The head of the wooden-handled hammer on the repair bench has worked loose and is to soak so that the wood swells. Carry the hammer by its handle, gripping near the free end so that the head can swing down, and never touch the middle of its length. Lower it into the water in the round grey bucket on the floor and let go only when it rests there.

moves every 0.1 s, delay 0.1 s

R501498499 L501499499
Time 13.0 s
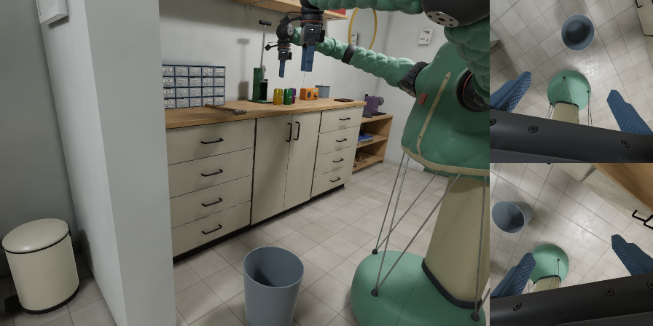C520 R547516638500600500507500600110e656480698 L549505492500600500507500600110e585469372

R497499501501501501500
R491501505501502502495
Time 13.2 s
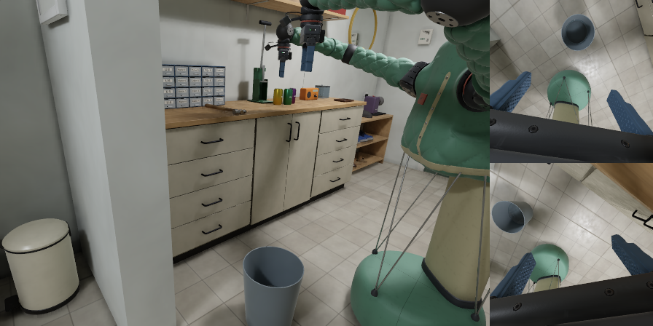C520 R546516638500600500507500600110e656480698 L549505492500600500507500600110e584469372

R482505510502504504500
R472508515503506506495
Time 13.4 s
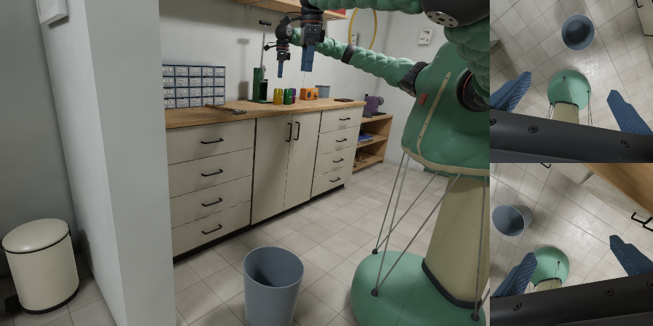C520 R544517640498600501509499600105e656480698 L549505492500600500507500600110e584469372

R463510520504507508500e482498494
R458510522504508509494e479496492
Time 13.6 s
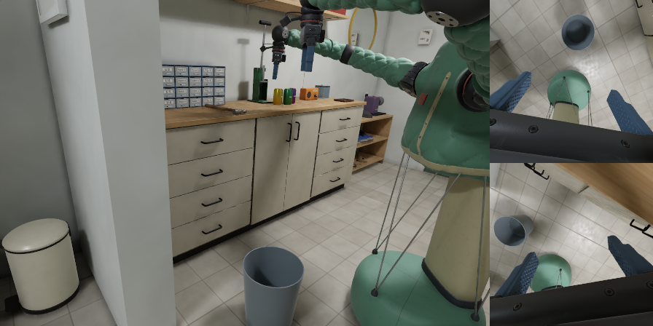C520 R539519643495600503513498599100e654481698 L549505492500600500507500600110e584469372

R455510524505509510500e476497491
R455510525505509510495e475499491
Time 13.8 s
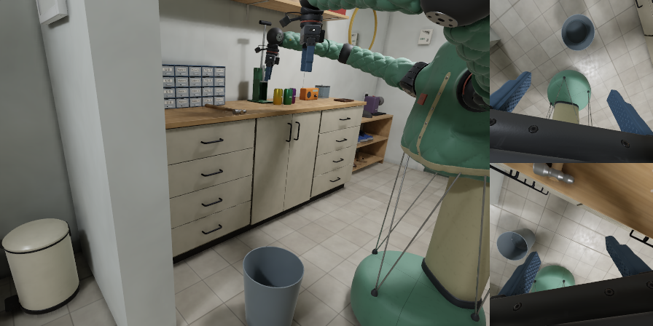C520 R527522649487599507521496598094e650480696 L549505492500600500507500600110e584469372

R455509525504509510500e474499490
R455509525504509509495
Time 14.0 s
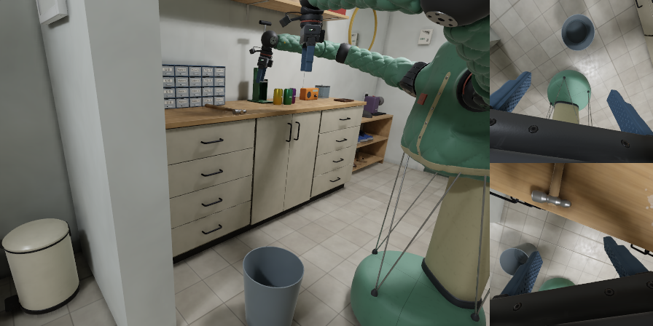C520 R516525654481598511528495596089e646480695 L549505492500600500507500600110e584469372

R454509525505509509500
R454509524504509510494
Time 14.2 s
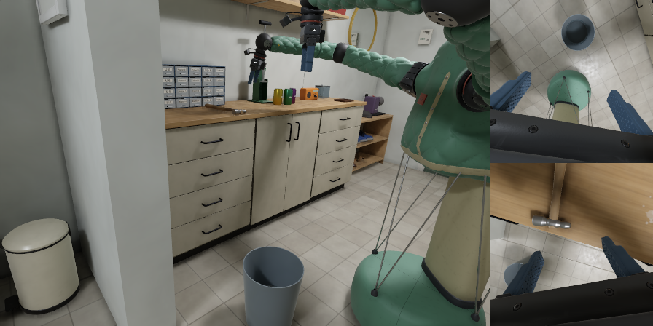C520 R506527660476596515534494594084e641479693 L549505492500600500507500600110e584469372

R454510525504509510500e466501484
R455509525504508509494
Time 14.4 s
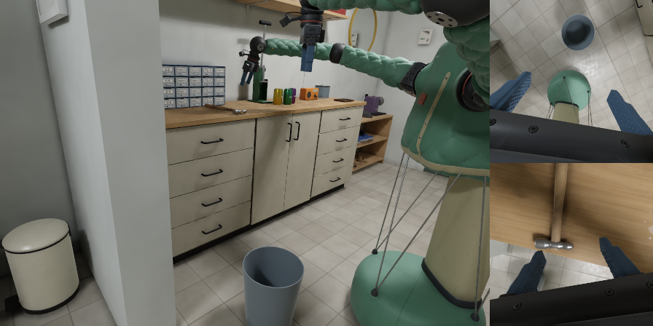C520 R499529663472594518539494592078e636480690 L549505492500600500507500600110e584469372

R456509524504508509500
R456511524504509509493
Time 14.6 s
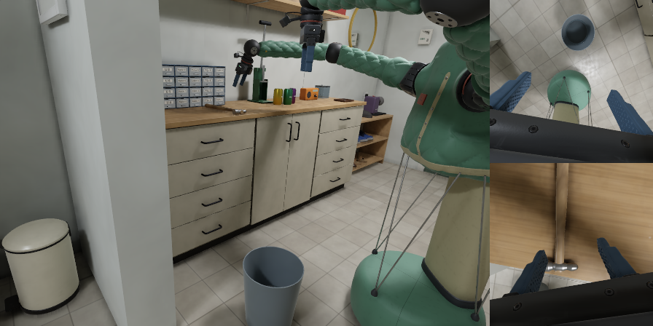C520 R486532670466591523547495588072e630480687 L549505492500600500507500600110e585469372

R457513524504508508500
R458514524503508508495e459510476
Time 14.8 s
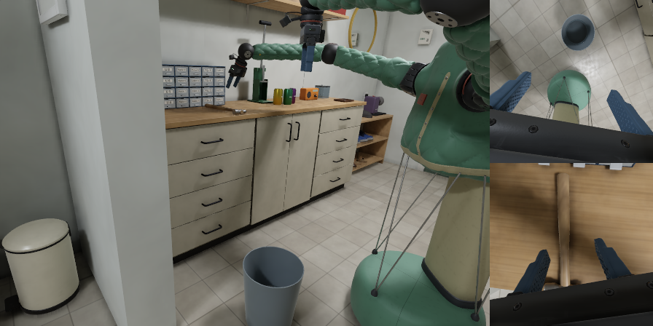C520 R476536676463589528553496585065e624481684 L549505492500600500507500600110e585469372

R460516523503508507500e459512474
R461518523503507507500e457517472
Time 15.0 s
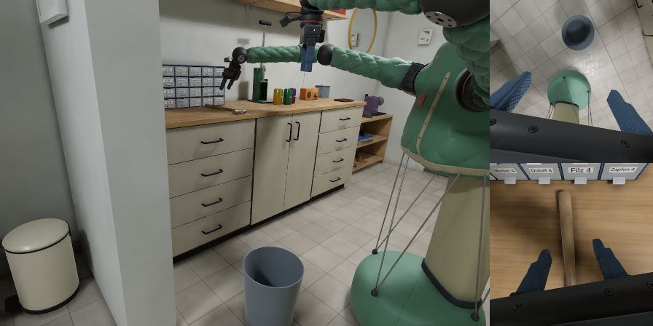C520 R466539681460586531558497581060e617483679 L549505492500600500507500600110e585469372

R465521521502506506500e460521472
R471521519501505504500e462523472
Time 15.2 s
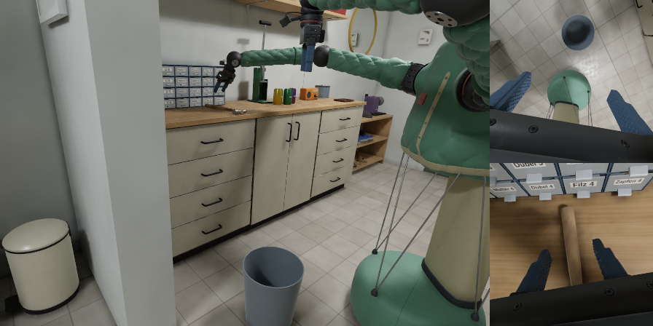C520 R458544686458584535562498578060e610485674 L549506492500600500507500600110e585468372

R479516514501503503500e468521476
R487512509501502502500e475518480
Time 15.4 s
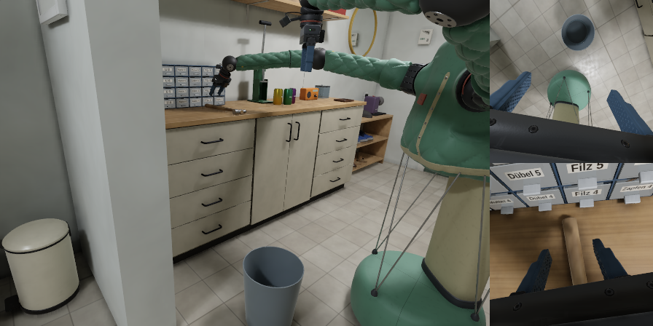C520 R453548689458583536564499577060e604489670 L549505492500600500507500600110e585468372

R494505504e481512484
R499500501
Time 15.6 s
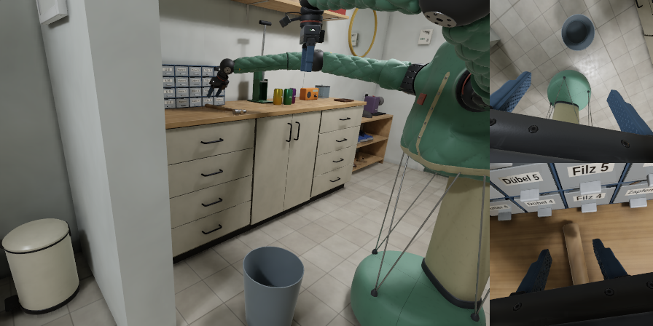C520 R449552691457582537565500576060e600491667 L549505492500600500507500600110e585468372

hold
hold
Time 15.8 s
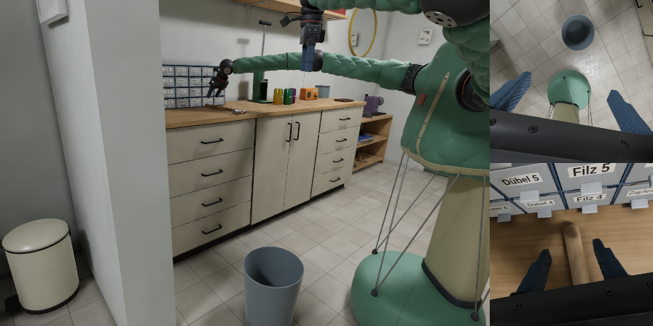C520 R449552692457582537565500576060e600492666 L549505492500600500507500600110e585468372

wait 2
R501497498
R502496498
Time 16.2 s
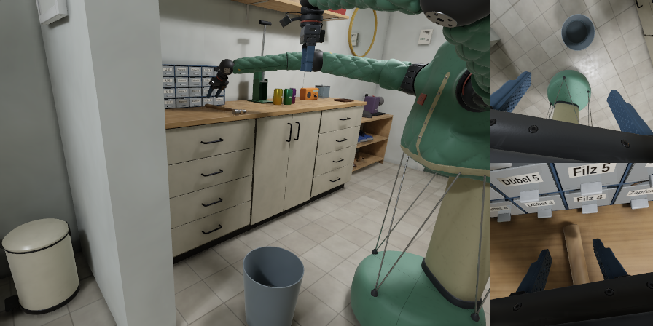C520 R449552692457582537565500576060e600492666 L549505492500600500507500600110e585468372

R503495498
hold
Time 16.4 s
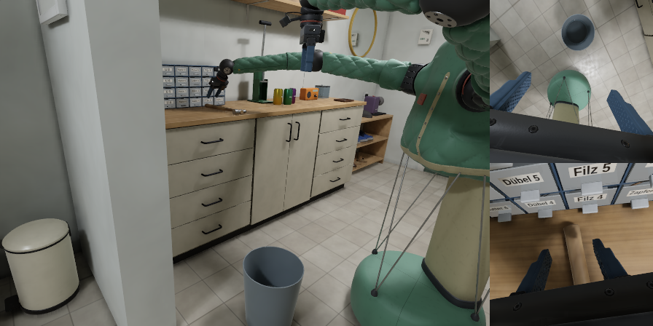C520 R448552692457582537565500576060e600491666 L549505492500600500507500600110e585468372

hold
hold
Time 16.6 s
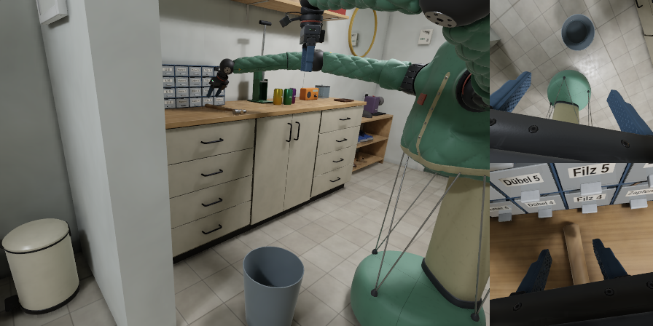C520 R449551691457582537565500576060e600491667 L549505492500600500507500600110e585468372

R498504502500501500497
R495511505500501500489
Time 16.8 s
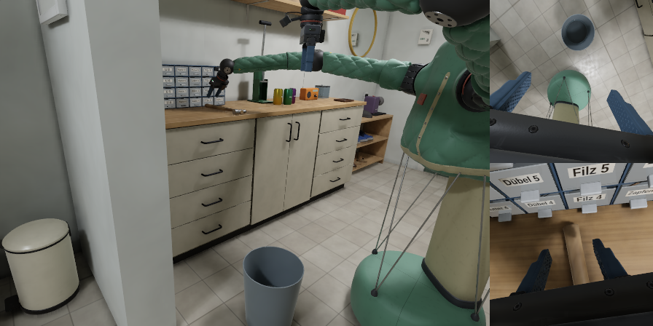C520 R449552692457582537566500576060e600491667 L549505492500600500507500600110e585468372

R491520509
R488524512501500501492
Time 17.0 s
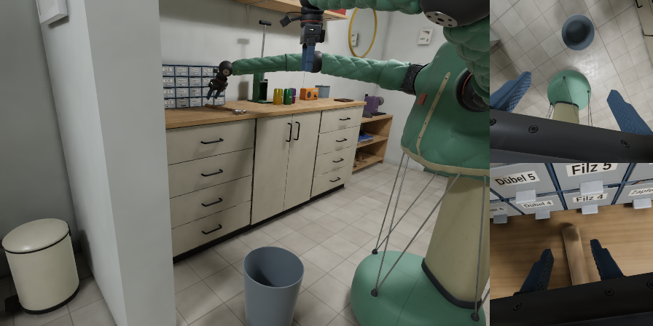C520 R447555693457582538566500575049e598493665 L549505492500600500507500600110e585468372

R489525512
R491521510
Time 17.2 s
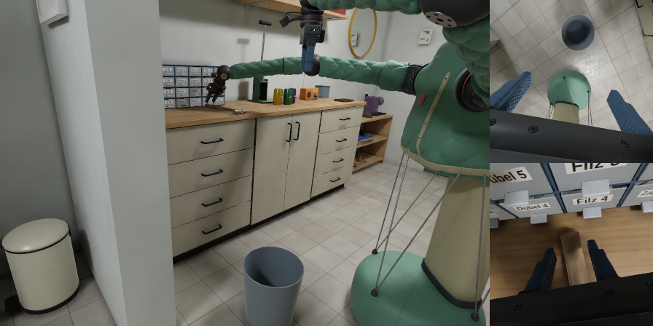C520 R445560696457582538566500575046e595498662 L549505492500600500507500600110e585468372

R497515512500502500500
R505510514499505499500
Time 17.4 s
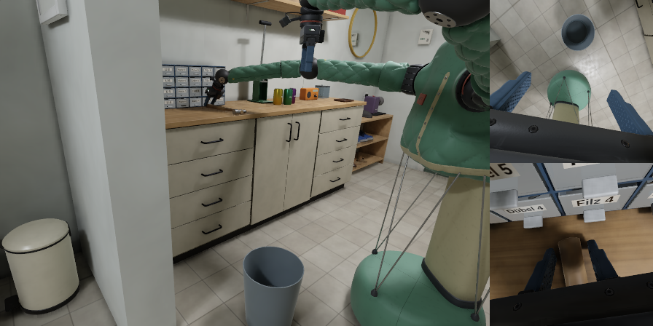C520 R442566698457582538566500575046e591502659 L549505492500600500507500600110e585468372

R515504518498509499500
R524501523498511498500
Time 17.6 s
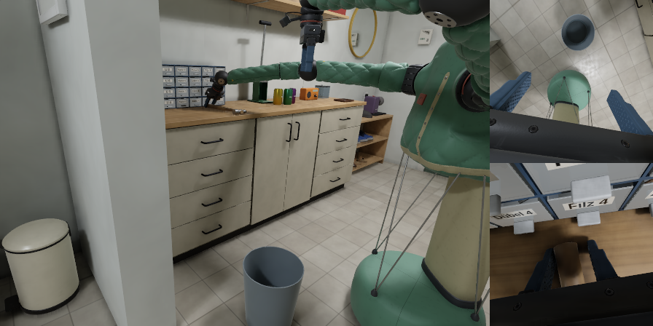C520 R442568701459583539569500573045e590504657 L549505492500600500507500600110e585468372

R528502525499512498500
R527502523498513498500
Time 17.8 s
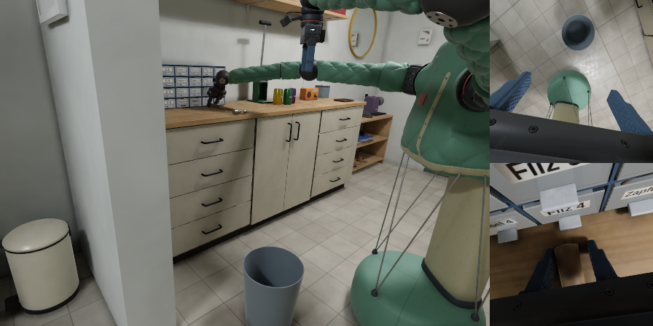C520 R447568707464584541576501566045e591504658 L549505492500600500507500600110e585468372

R526502520498513498500
R526502519498512497500 L501499499
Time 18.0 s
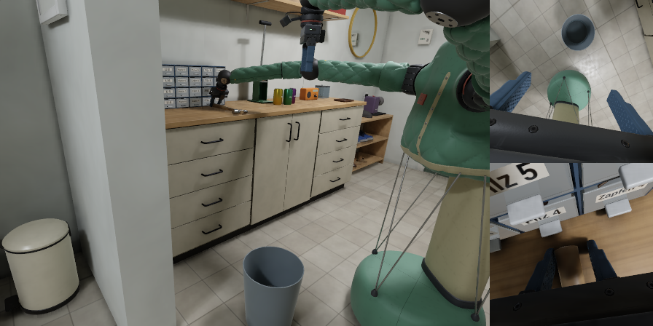C520 R451568711469585542581501558045e592503660 L549505492500600500507500600110e585468372

R523503517498509498497 L501498500
R517503513499507499500 L501498500
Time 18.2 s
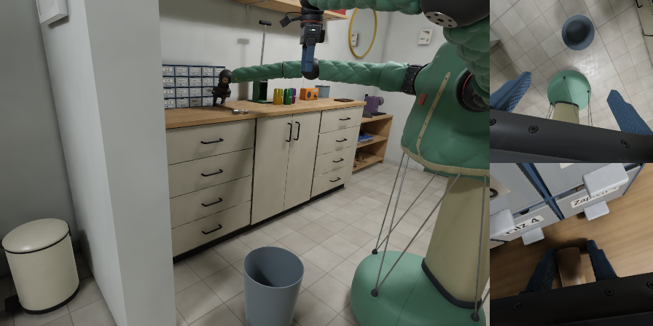C520 R456568714473586543586501552045e594503662 L549505492500600500507500600110e585468372

R510503507
L501499499
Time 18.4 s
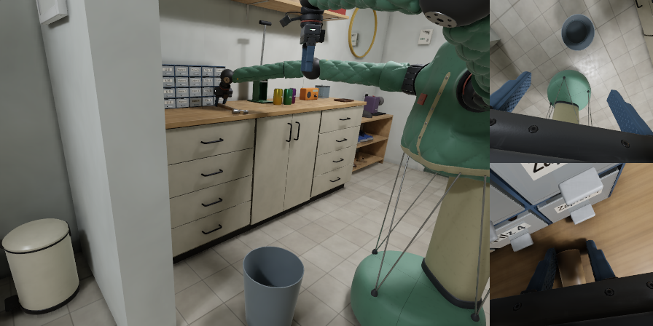C520 R458568716475586543588501548041e596502664 L549505492500600500507500600110e584468373

hold
hold
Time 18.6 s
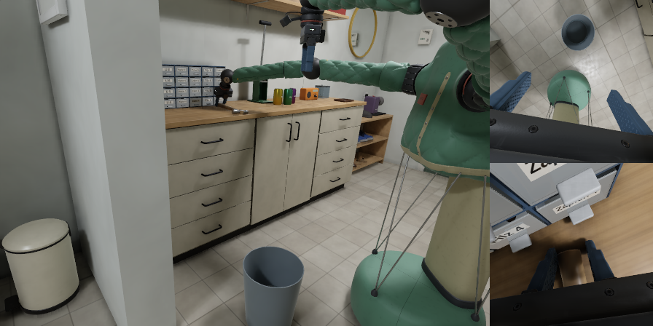C520 R458568716475586544588501548041e595502664 L549505492500600500507500600110e584468373

R504502503
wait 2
R504501502
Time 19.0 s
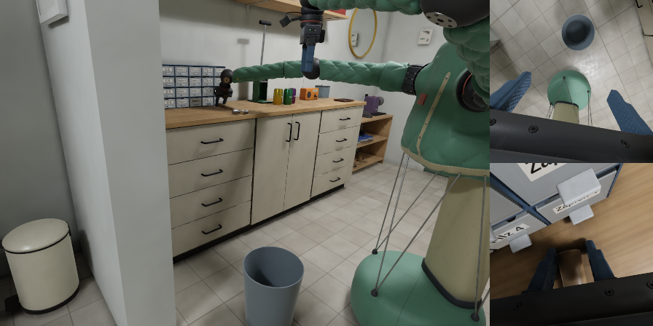C520 R458568716475587544588501548041e595502663 L549505492500600500507500600110e584469373

R504500501500499499460
R504499501
R503499500500499500500
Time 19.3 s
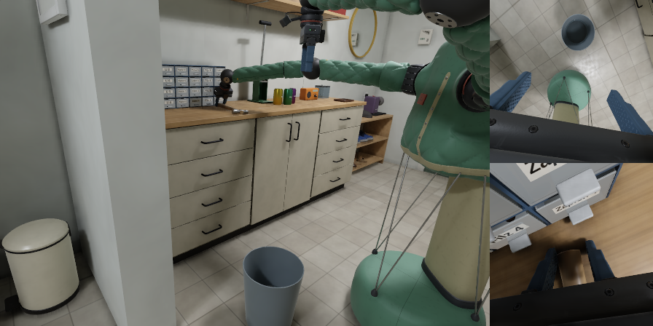C520 R459568716476587544588500548039e596502664 L549505492500600500507500600110e584469373

R502499499
R502498499 L501499499
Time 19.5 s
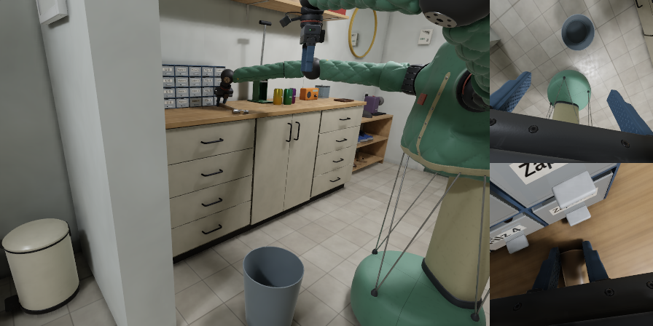C520 R459568717476587543587500548032e596502664 L549505492500600500507500600110e584469373

R502491498
R503482497499499499500
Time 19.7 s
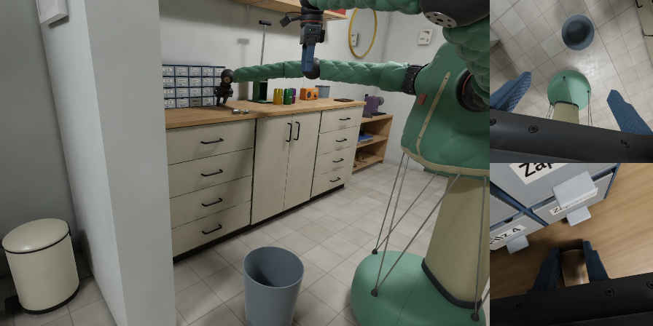C520 R459568717476587543587500548032e596502664 L549505492500600500507500600110e584469373

R504470495497499498500
R505462493496499498500 L502498497
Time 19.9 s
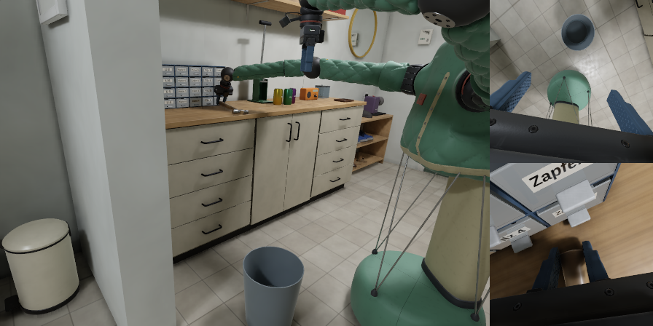C520 R459566717476587543587500548032e597501665 L549506493500600500507500600110e584469373

R506455490496499498500
R507450487496499497500
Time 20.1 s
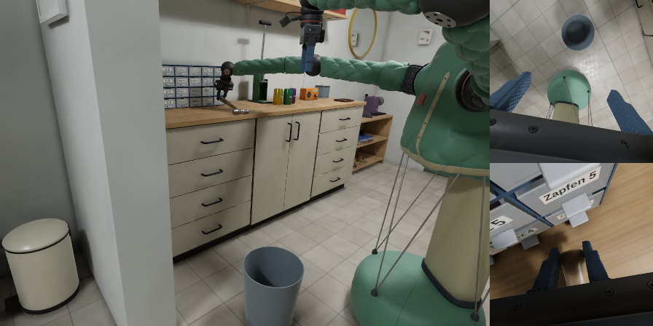C520 R460559716477589540587501548032e597497665 L549505492500600500507500600110e585469372

R509449484495499497500
R510448481495500497500
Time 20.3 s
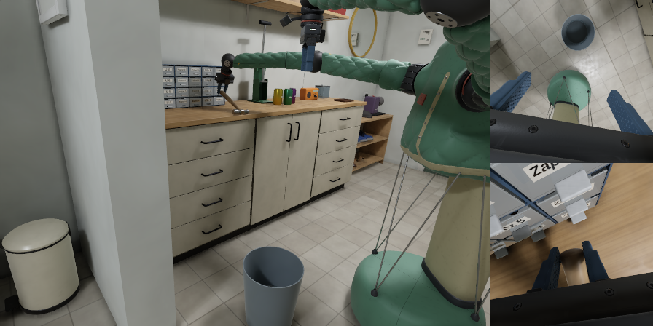C520 R462546712479591536587500549032e598493665 L549505492500600500507500600110e585469372

R513449478495500497500e494480490
R514450474495500497500e496479491
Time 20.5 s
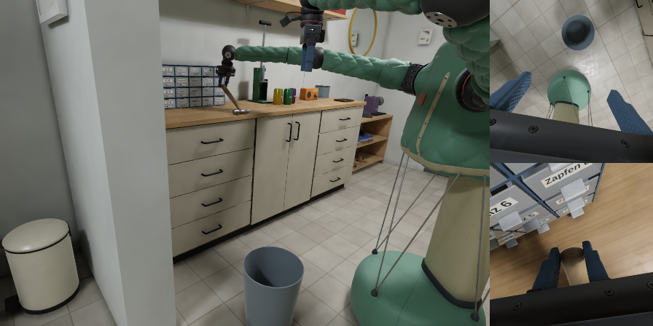C520 R464535708481592533587501549032e600488666 L549505492500600500507500600110e585469372

R516452471496500497500e499481493
R518454467496500497500
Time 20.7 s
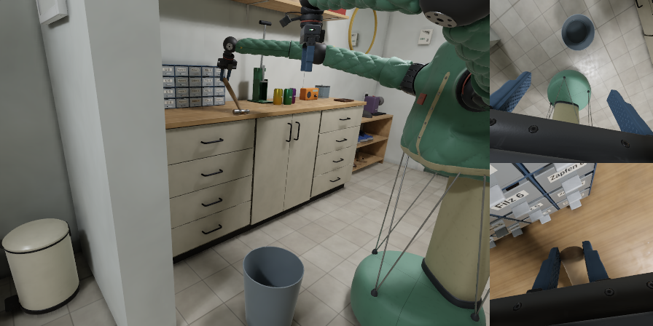C520 R466528705482594531587500549032e602482666 L549505492500600500507500600110e585469372

R519458465496500498500
R520459463496500498500
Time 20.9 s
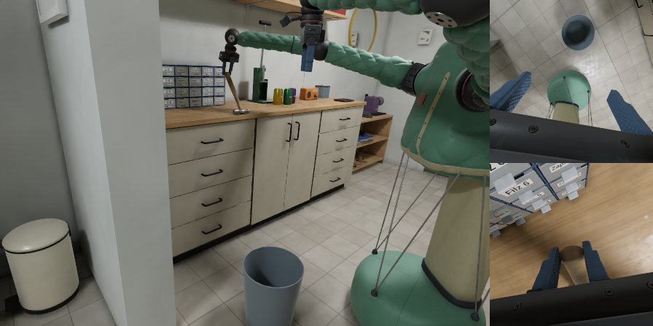C520 R470518698484595528587500549032e605477668 L549505492500600500507500600110e585469372

R521460462496500498500
R521459462497501498500
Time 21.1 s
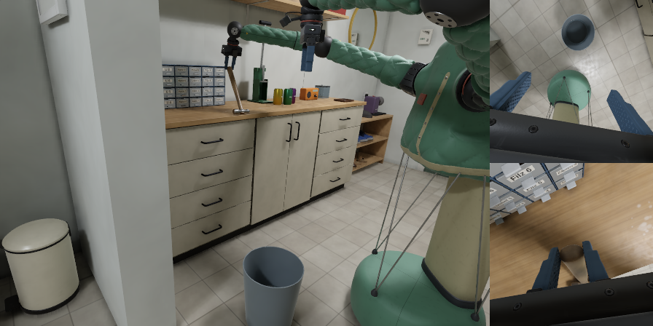C520 R475508688486596525587500549032e609473670 L549505492500600500507500600110e585469372

R520459463497501498500
R520458461497500499500
